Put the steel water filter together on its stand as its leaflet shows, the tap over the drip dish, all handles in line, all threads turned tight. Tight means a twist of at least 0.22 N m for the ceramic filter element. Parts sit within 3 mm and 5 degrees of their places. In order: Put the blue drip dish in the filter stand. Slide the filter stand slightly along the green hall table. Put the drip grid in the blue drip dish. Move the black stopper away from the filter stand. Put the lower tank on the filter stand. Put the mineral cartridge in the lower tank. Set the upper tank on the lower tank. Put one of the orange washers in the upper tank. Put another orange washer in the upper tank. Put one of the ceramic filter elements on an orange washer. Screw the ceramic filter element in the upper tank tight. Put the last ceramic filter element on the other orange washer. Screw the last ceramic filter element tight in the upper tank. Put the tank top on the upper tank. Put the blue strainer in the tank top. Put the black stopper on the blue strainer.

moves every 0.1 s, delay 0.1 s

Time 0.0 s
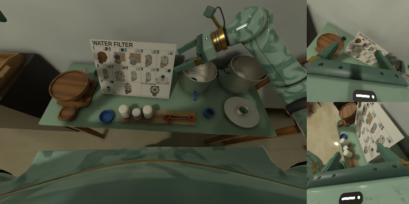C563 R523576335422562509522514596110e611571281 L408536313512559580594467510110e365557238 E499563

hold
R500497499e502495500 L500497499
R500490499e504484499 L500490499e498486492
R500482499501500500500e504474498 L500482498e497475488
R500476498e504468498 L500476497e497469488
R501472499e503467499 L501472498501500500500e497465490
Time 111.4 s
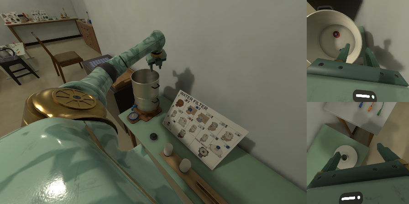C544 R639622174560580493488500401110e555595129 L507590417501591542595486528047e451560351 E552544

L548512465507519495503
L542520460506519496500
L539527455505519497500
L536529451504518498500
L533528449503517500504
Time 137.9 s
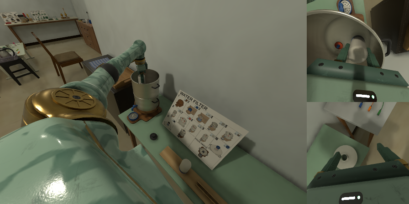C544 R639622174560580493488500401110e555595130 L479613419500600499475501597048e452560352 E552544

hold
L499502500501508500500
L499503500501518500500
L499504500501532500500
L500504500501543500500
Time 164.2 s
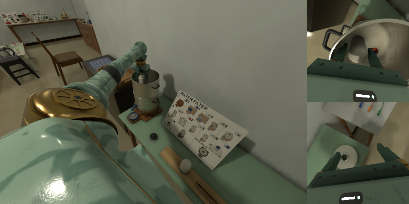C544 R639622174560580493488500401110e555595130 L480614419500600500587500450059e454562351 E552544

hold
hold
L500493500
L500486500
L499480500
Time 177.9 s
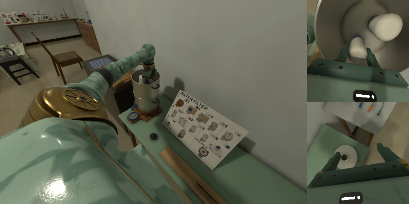C544 R639622174560580493488500401110e555595129 L493613403500600499542501591049e446565349 E552544

L501503499501555500500
L501503498501554500500
L501503498501554500500
L500503498501555500500
L500503498501555499500
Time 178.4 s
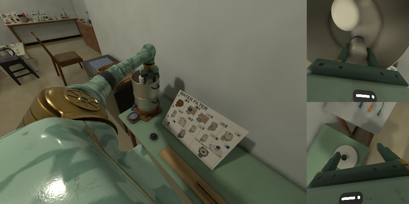C544 R639622174560580493488500401110e555595129 L494613403499600499599501514049e448568348 E552544

L499503498501555499500
L499503499501555499500e501509497
L499502499501554499500
L499502499501554500500
L499502500501551500500
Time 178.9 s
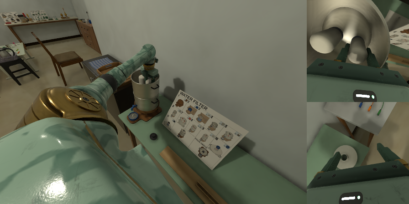C544 R639622174560580493488500401110e555595129 L494613403499600500565500424049e449570348 E552544

L498502500501532500500
L498502500501512499500
hold
hold
L499499500500500500500
hold
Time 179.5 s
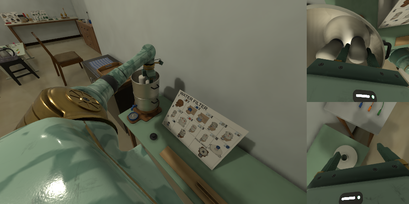C544 R639622174560580493488500401110e555595130 L494613403500600499531500405049e449571347 E552544

hold
hold
hold
L499501500500499500511
L498502501501495500500
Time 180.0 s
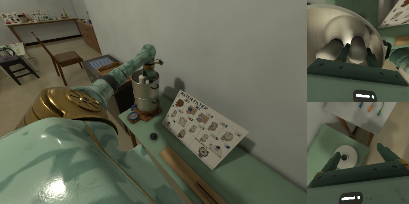C544 R639622174560580493488500401110e555595129 L494613403500600499531499405049e450571347 E552544

L499502501501476499500
L500500500500456499500
L500500499499446499500
L500500500499444500500
L500500500499444500500
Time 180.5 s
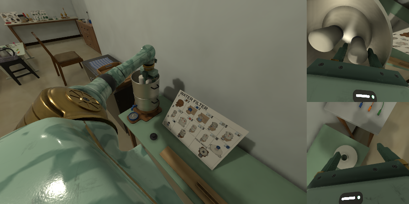C544 R639622174560580493488500401110e555595129 L493614403500600500583500444060e448570348 E552544

L499499500500444500500
L499499500500444499500
L500499499500444499500e498498500
L500500499499444499500
L500500500499444499500
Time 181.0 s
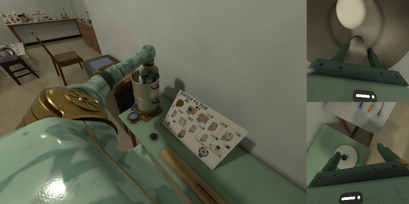C544 R639622174560580493488500401110e555595129 L494614403500600500590500543060e447567348 E552544

L500500500499444500500
L500499500499444500500
L500500500499444499500
L500499500500444499500
L499500499499444500500
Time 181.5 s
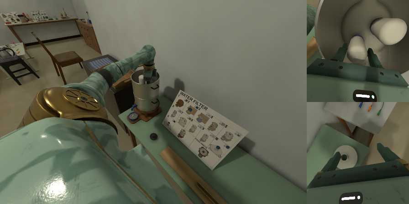C544 R639622174560580493488500401110e555595129 L494614403500600500508500600060e446565349 E552544

L500500499499444500500
L500500500499444499500
L500499500500444499500
L499499500499444499500
L500499500499444499500
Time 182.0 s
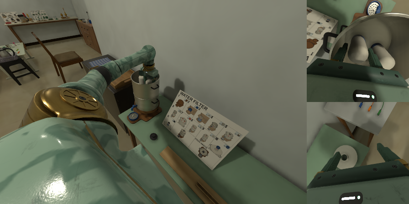C544 R639622174560580493488500401110e555595129 L494614403500600500418500557060e444562349 E552544

L500500500499444500500
L500500499499444500500
L500499499500444499500
L500499500500447499500
L500498500499459500500
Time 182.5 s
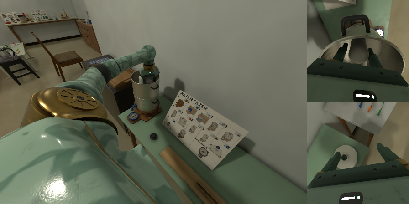C544 R639622174560580493488500401110e555595129 L494614403500600500409500458060e444560350 E552544

L500497499499474500500
L500498499500487500500
L500499499500495500460
L500500500500500500460
L500500501500503499460
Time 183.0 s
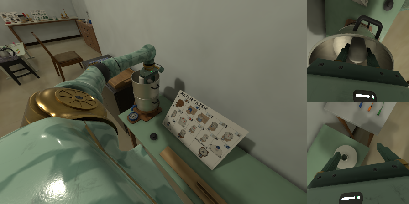C544 R639622174560580493488500401110e555595130 L494613403499600500429499429048e444559350 E552544

L501502502500509499490
L501504503501518500490
L501504502501534500490e503508499
L501504502501549500500
L501504502501556500500
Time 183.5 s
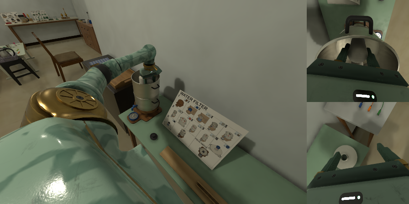C544 R639622174560580493488500401110e555595130 L494613403500600500408499461048e445560351 E552544

L501504502501557500500
L501504502501557500500
L501504502501557500500
L501504503502557500500
L501504502502557500500
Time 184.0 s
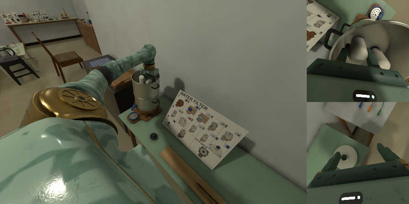C544 R639622174560580493488500401110e555595130 L494613403500600499420500560048e446562350 E552544

L501504502502557500500
L501503502501557500500
L501503502502557500500
L501503502502557500500
L501503502502556500500
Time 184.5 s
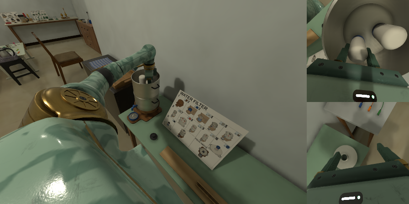C544 R639622174560580493488500401110e555595130 L494613403500600499512501599048e446564350 E552544

L501503502502557500500
L501503502502557499500e501509497
L501503502502557499500
L501503502502557499500
L501503502502557499500
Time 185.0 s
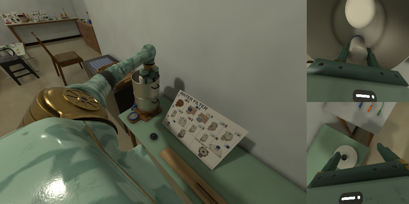C544 R639622174560580493488500401110e555595130 L494613403499600498592501539048e448567349 E552544

L501503502502557499500
L501503502502557499500
L501502502502557499500
L501502502502557499500
L500502502501557499500
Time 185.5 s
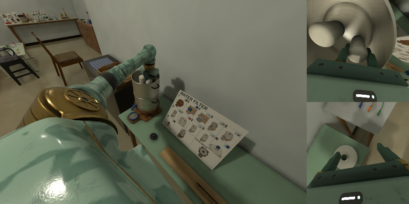C544 R639622174560580493488500401110e555595130 L494614403499600499580500440048e449569349 E552544

L500502502501553499500e502508497
L500502502501533499500
L500502502501513499500
hold
hold
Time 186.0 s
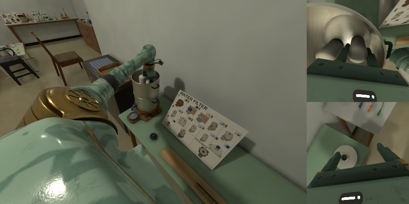C544 R639622174560580493488500401110e555595130 L494614403499600499531500405048e450571348 E552544

L500500501500500500500
hold
hold
hold
L500500500
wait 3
L500500500500500500512
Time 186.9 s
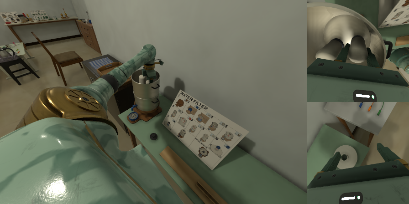C544 R639622174560580493488500401110e555595129 L494613403499600499531500405048e450571348 E552544

L500501501500499499500
L500502501501495499500
L500501500501476499500
L499500500500456499500
L499500500499446500500
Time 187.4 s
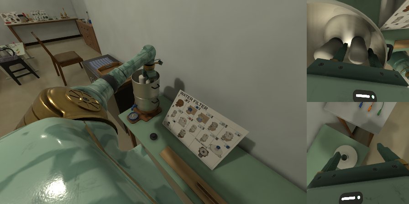C544 R639622174560580493488500401110e555595129 L494614403500600500545500411060e449571347 E552544

L500500500499444500500
L500499500500444499500
L500499500500444499500
L499499500499444500500
L500500500499444500500
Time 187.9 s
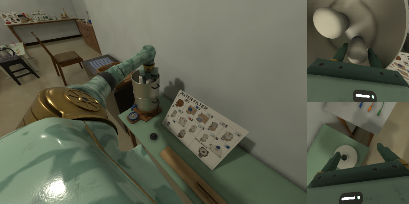C544 R639622174560580493488500401110e555595129 L494614403500600500600500493060e447568348 E552544

L500500499499444499500
L500499499500444499500e498499500
L500499500500444500500
L500500500499444500500
L500500500499444499500
